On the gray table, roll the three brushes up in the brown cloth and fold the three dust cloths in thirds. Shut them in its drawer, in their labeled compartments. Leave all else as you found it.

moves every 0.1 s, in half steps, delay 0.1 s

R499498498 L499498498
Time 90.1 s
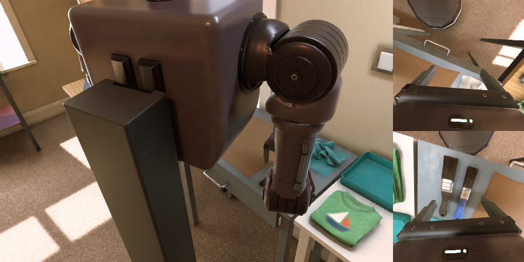C537 R561690435500600500416500555110e536622348 L479675480500600500416500555110e437622399

B502503498
B506511492
B512521484
B519530476
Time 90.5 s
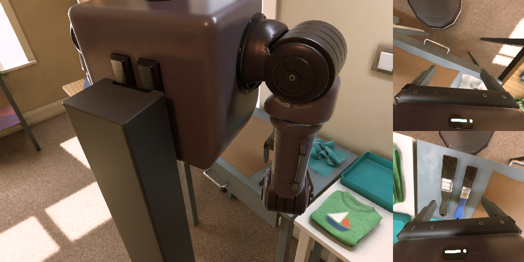C537 R561689436500600500418500557110e533622352 L480675483500600500418500557110e436622405

B525539469
B529546464
B532551460
B533553458
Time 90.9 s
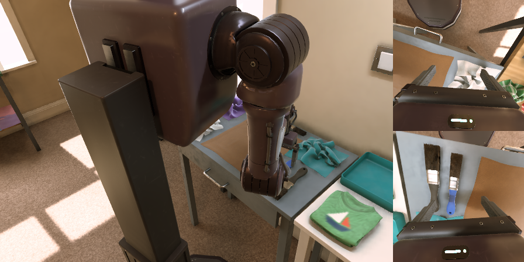C537 R559690449500600500424500565110e523622367 L484675505500600500424500565110e432622431

B534554457
B533552459
B531549461
B528544465
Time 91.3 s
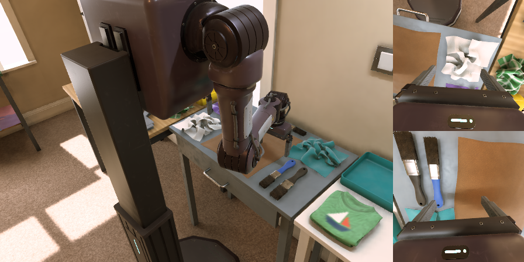C537 R559689464500600500433500574110e513622386 L491676528500600500433500575110e431622461

B524538470
B518529477
B512519484
B505509492
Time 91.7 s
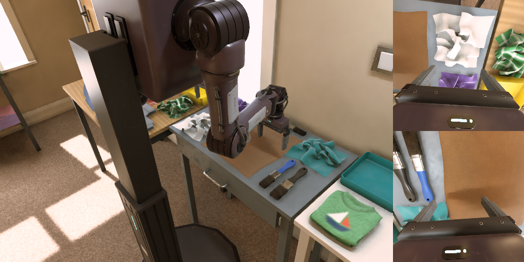C537 R560690472500600499439500579110e509622396 L497676541500600499439500579110e431622476

hold
hold
hold
R500500503
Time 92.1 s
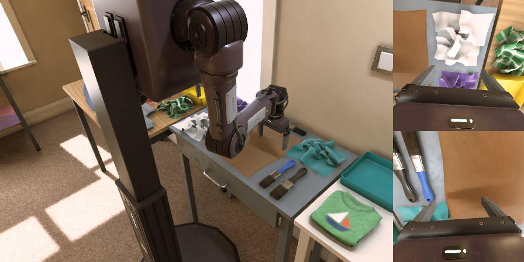C537 R560689471500600500439500579110e508622398 L498675541500600500439500580110e431621479

hold
hold
hold
hold
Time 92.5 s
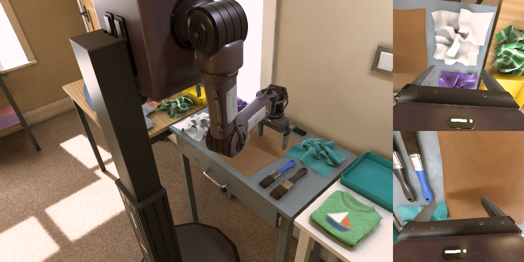C537 R560690472500600500439500579110e508622399 L498675542500600500439500579110e432622479

L499498496
hold
hold
hold
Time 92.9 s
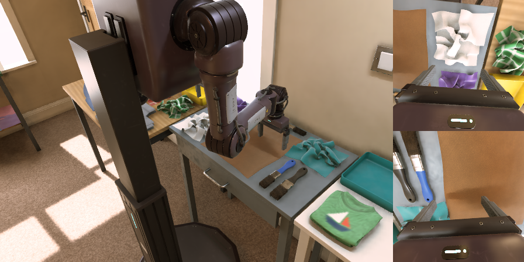C537 R560690471500600500439500579110e508622398 L498675541500600500439500580110e432622479

hold
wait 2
L499498498 E493498
E475494
E457489
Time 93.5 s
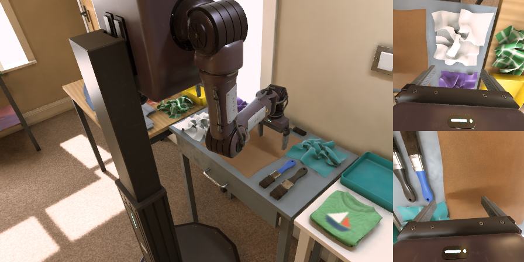C537 R560690472500600500439500579110e508622398 L498675541500600500439500580110e432622479

E454488
E468492
hold
hold
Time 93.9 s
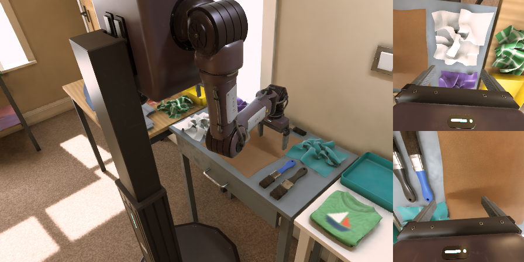C537 R560690472500600500439500579110e508622398 L498675541500600500439500580110e432622479

hold
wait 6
Re502506501 Le503506502
hold
hold
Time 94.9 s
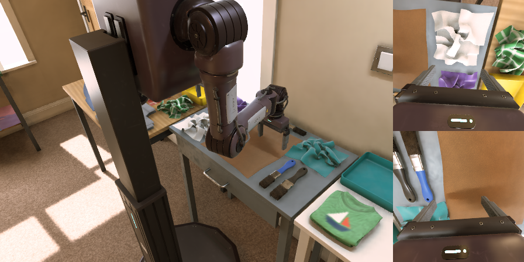C537 R560690472500600500439500579110e508623398 L498675541500600500439500579110e432622479

hold
hold
R498500483500500500460 L505500496509506489460
R496502469500500500460 L509498495519510479460
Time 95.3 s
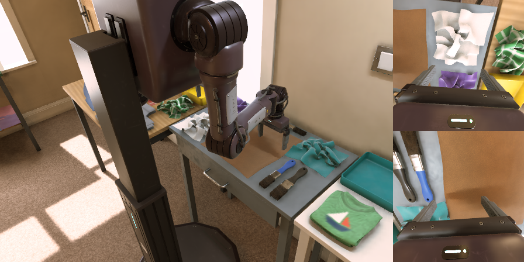C537 R560690471500600500439500579110e508623398 L498675542501600501440500580110e432622479

R495502461500500500460 L510496493521512476460
R495502461500502500460 L512496491520514477460
R496502466500502500460 L507500490515520487460
R500502474500500500473 L501504488510530497500
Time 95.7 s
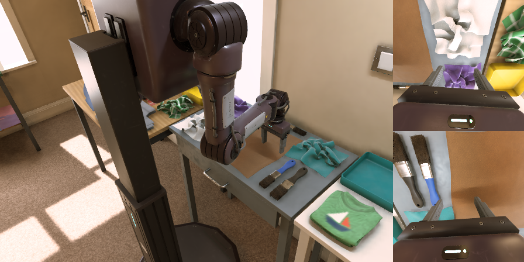C537 R559690463500600500440500580070e504623393 L501675540518597514448497586070e426620470

R499502479 L499506489505534504500
R499502479 L497506488505534506500
R498502476 L495506486506534505500
R498500476 L494506485506534505500
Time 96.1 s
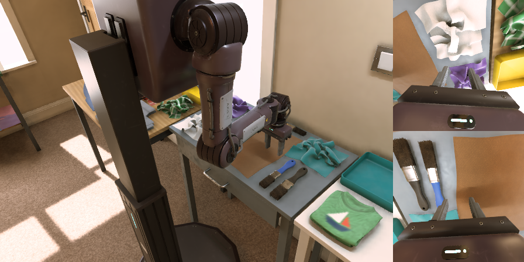C537 R559691459500600500440500580050e502622390 L501677538519597514472492596050e423620470

R497500478 L497504485506534505500
R497500478 L498504486506534505500
R497502478 L497506488506534505500
R497502478 L495506486505534506500
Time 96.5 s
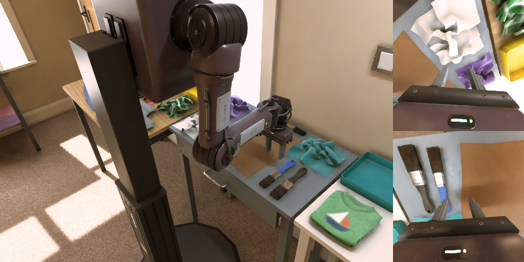C537 R559691454500600500440500580050e499622388 L500678535519597514498486599050e419619471

R499502479 L495506486505534506500
R498502476 L498506486505534504500
R497502478 L498506486505534504500
R497500478 L495504486506534505500
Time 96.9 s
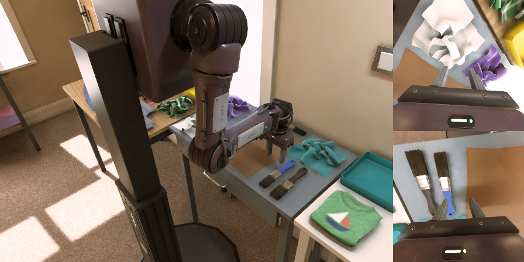C537 R558692449500600500440500580050e496621385 L500680532518597513528483595050e416619474

R497500478 L495504486506534505500
R497502478 L497504488506534505500
R500502477 L498506486506534505500
R500502477 L497506488506534505500
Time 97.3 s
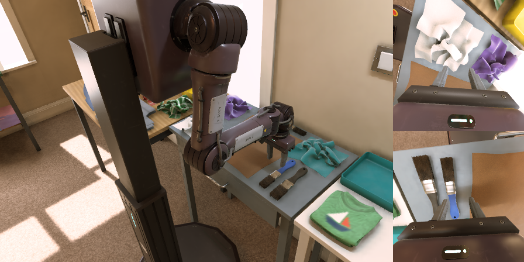C537 R558692444500600500440500580050e494621383 L499681530518598513549480585050e413618477

R497500478 L498506486505534506500
R497502478 L498504486505534506500
R497502478 L497504488506534505500
R499500479 L497504488505532504500
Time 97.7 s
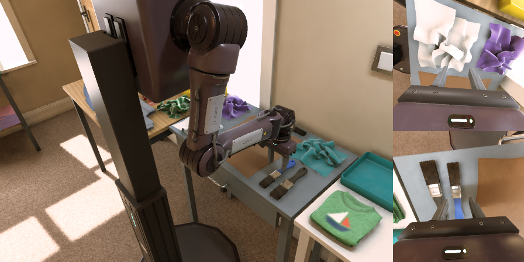C537 R558693440500600500440500580050e491620382 L499682527517598513570479568050e410617482

R498500486 L497502490503520502500e498500503
L498500496e501500496
Le502500497
hold
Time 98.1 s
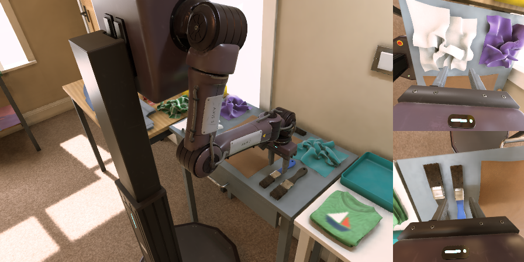C537 R558693437500600500440500580050e490620381 L498683526516598513578479558050e409617484

hold
R498498499
Re498510499 L498496499e507514490
R500498497e497520498 Le510526480
Re496528499 L500498497e514534475
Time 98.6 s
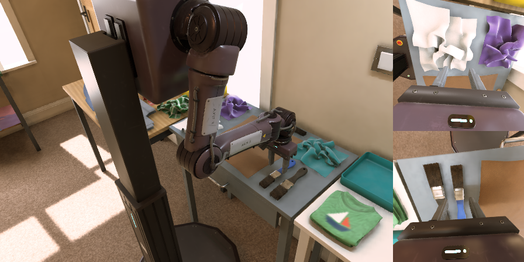C537 R558693438500600500440500580050e490620381 L498683526517598513578479559050e409618484

Re496530499 Le516538472
Re497534498 Le520542470
Re497538498 Le524544465
R498498499e497538498 Le528544464
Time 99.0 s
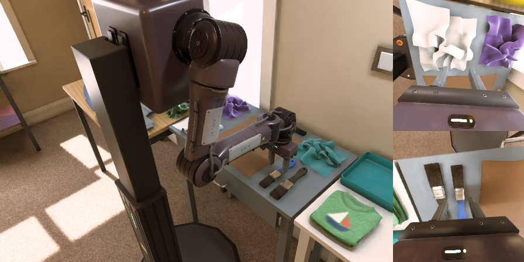C537 R558693437500600500440500580050e488629380 L498683526517598513578479559050e413628476

Re498536499 Le530542465
Re500534500 Le529538469
Re499530502 L498500499e525532474
R498500499e499524502 Le520524480
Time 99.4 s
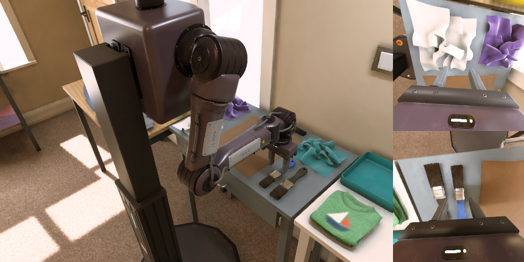C537 R558693437500600500440500580050e488637380 L498683525517598512578479559050e419636468

R498502499e500516500 L499500502
Re500508500
L498500499
hold
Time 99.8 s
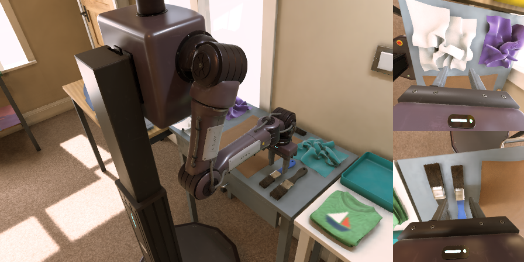C537 R558693437500600500440500580050e488639380 L499683526517598513578479559050e421639467

hold
R498500499501500498492
R498502499
R498506499
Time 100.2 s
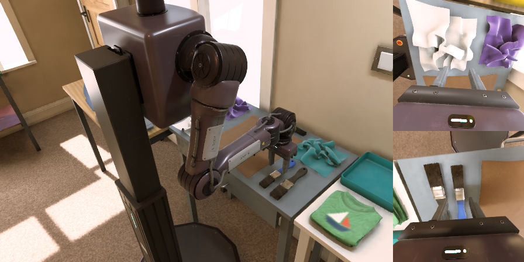C537 R558693437500600500440500580050e488639380 L498683526517598513578479559050e420639467

R498510499
R498510499
R498510499
R497510500
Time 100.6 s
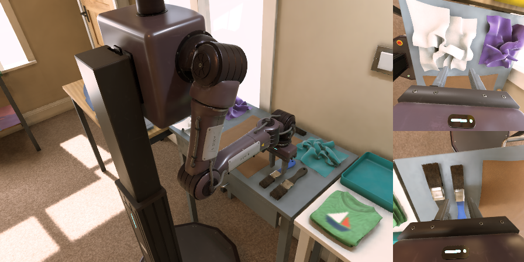C537 R558696437500600500440500580042e488639380 L498683526517598513578479559050e420639467

R497510500
R498510499
R498510499
R498512499
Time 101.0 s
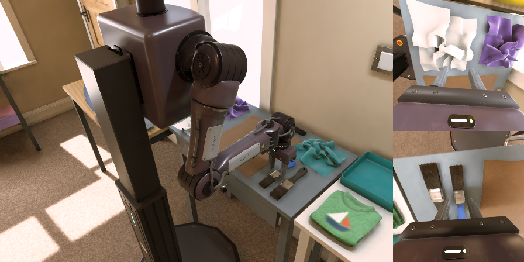C537 R558698437500600500440500580042e488639380 L498683526517598513578479559050e420639467

R498512499
R498510499
R498508499
R498510499
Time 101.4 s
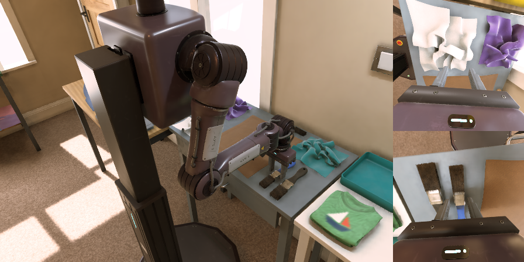C537 R558701437500600500440500580042e488639380 L498683526517598513578479559050e420639467

R498510499
R498510499
R498510499
R498508499
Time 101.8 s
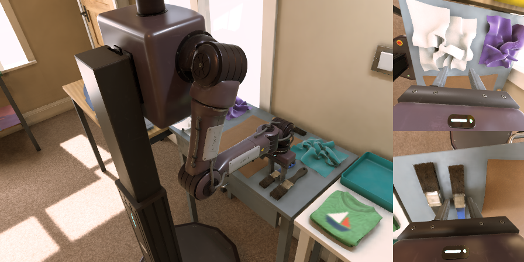C537 R558703437500600500440500580042e488639380 L498683526517598513578479559050e420639467

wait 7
R498498499500500500496
hold
hold
R498500499
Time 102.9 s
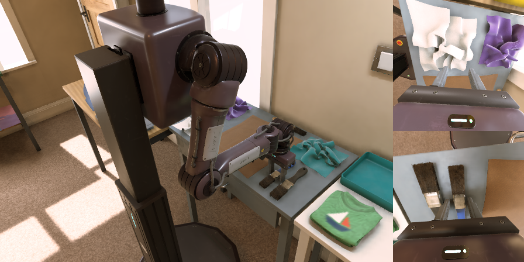C537 R558703437500600500440500580038e488639380 L498683526517598513578479559050e420639467

R498500499500500500496
hold
R497498500500500500496
hold
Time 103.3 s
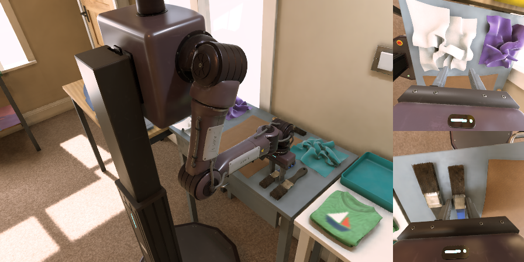C537 R557703437500600500440500580030e488639380 L498683526517598513578479559050e420639467

R498500499501500498496
hold
R500500497500500500496
hold
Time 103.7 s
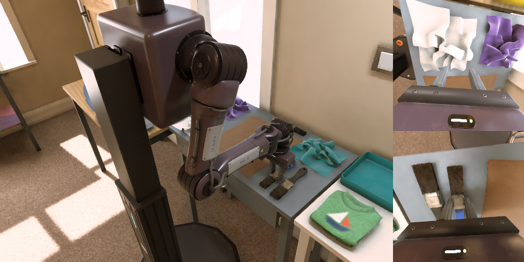C537 R557703437500600500440500580027e488639380 L498683526517598513578479559050e420639467

hold
hold
R498472503
R493448510499498502500
R487460517499486502500
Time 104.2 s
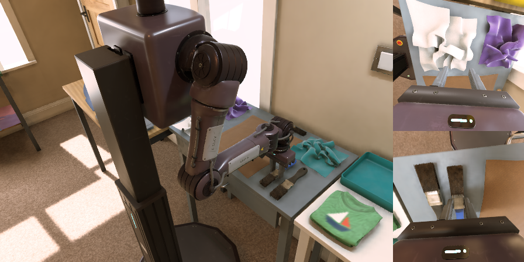C537 R557698438500600500439500579027e488639380 L499683526516598513578479559050e420639467

R482484524500472500500
R481496528500466500500
R480498530500466500500
R480498530500466500500
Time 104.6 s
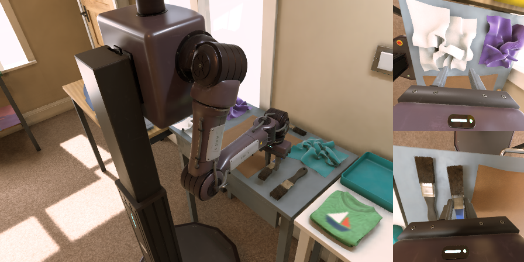C537 R553696444500600499422500563027e491639379 L498683526517598513578479559050e420639467

R479498527501466498500
R479498527502466501500
R478496529502468501500
R480496530500468500500
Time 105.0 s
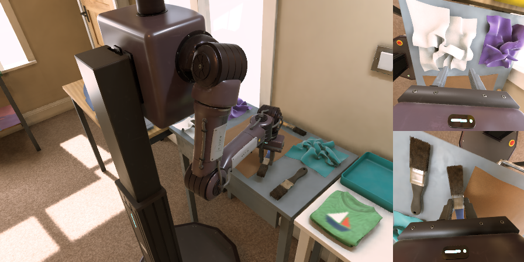C537 R549696451500600500409500541027e492640380 L498683526517598513578479559050e420639467

R481498528500466500500
R481498528500466500500
R478498529500466500500
R481496528502466501500
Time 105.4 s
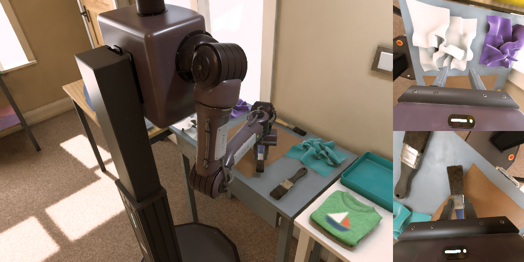C537 R545696457500600499401500516027e496641382 L498683526517598513578479559050e420639467

R481496528502468501500
R480498530501468498500
R481498528501466498500
R479498527502466501500
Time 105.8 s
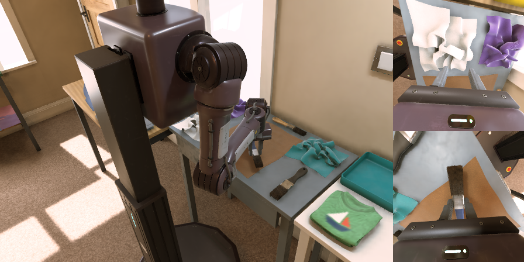C537 R541695464500600500400500490027e498642385 L498683526517598513578479559050e420639467

R478498529500466500500
R479498527500466500500
R482496527500468500500
R481496528500468500500
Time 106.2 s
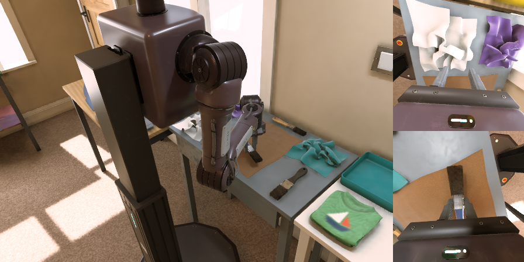C537 R537695469500600500405500468027e499642388 L498683526517598513578479559050e420639467

R480500530500466500500
R476516535502464501500
R475528536502468501500
R483520522500480500500
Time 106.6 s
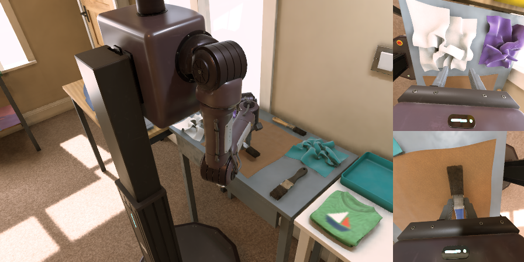C537 R532698477500600500417500445027e502643393 L498683526517598513578479559050e420639467

R495506506
hold
hold
hold
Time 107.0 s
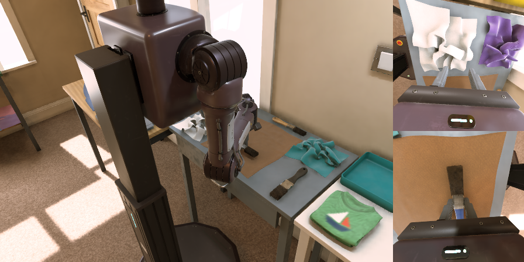C537 R531699479500600500420500440027e504643395 L498683526517598513578479559050e420639467

hold
R498502499
R498506499
R498508499
R498508499
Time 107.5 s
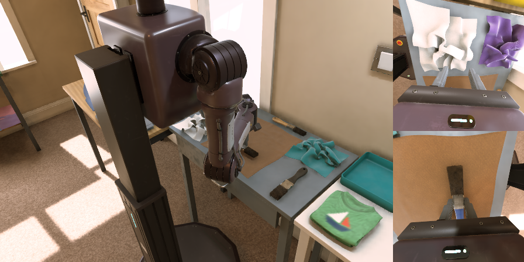C537 R531700479500600500420500440027e505643395 L498683526517598513578479559050e420639467

R500510497
R500510497
R498506499
R498502499
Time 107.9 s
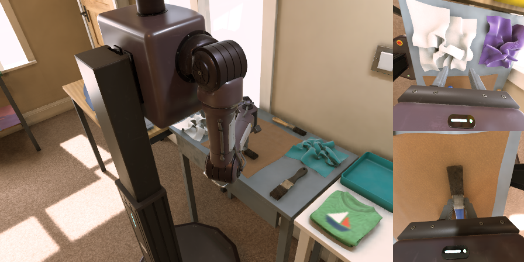C537 R531703479500600500420500440027e506643394 L498683526517598513578479559050e420639467

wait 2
R500498497500500500514
R500498497500500500510
R498500499
hold
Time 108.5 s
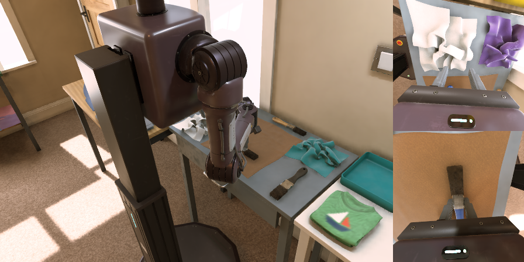C537 R531703479500600500420500440027e506643394 L498683526517598513578479559050e420639467

hold
hold
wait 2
R501470498501498498500
R508448503
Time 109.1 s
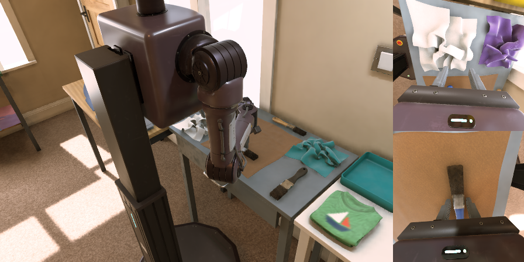C537 R531703479500600500420500440037e506643394 L498683526517598513578479559050e420639467

R528460519504500498500
R552482535504500495500
R563492543504500495500
R563494543504500495500
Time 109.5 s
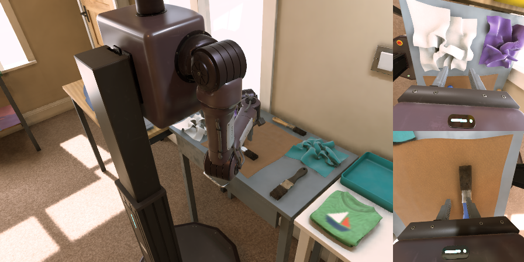C537 R539695484503600502421503439037e508642401 L498683526517598513578479559050e420639467

R562494540504500495500
R562492540505500494500
R562490540505500494500
R562492540505500494500
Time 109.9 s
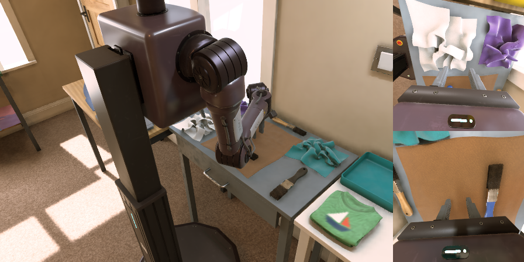C537 R553694494506600505421508439037e517640410 L498683526517598513578479559050e420639467

R563492543505500494500
R564492542505500494500
R562492540505500494500
R561492539506500495500
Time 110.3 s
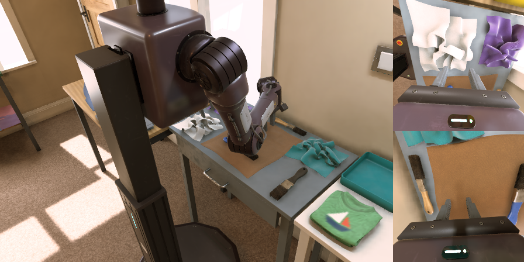C537 R567693504510599508421513440037e527635419 L498683526517598513578479559050e420639467

R559492541506500495500
R561494542504500495500
R558504542502500497500
R552512537
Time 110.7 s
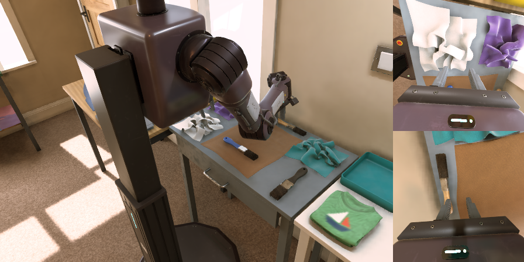C537 R579692512513599510422517440037e535630425 L498683526517598513578479559050e420639467

R530510520
hold
hold
hold
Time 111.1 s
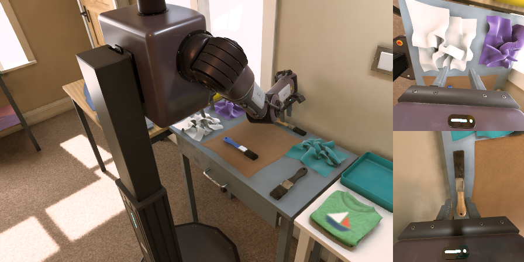C537 R586694517514598511422517440037e540623432 L498683526517598513578479559050e420638467

hold
hold
R498502499500500500497
R500504497
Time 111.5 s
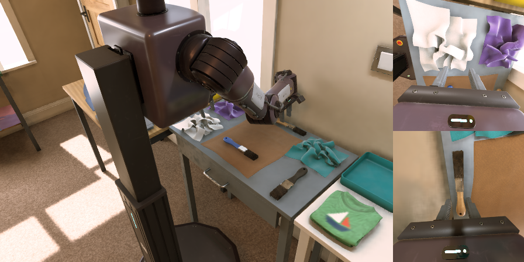C537 R586694517514598511422518440037e540623432 L498683526517598513578479559050e420639467

R500508497500500500507
R501508496
R500508497
R500508497
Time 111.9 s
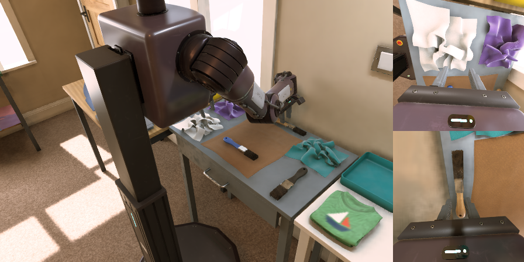C537 R586696517514598511422517440034e540623433 L498683526517598513578479559050e420638467

R501508498
R502508497
R501510496
R498510496
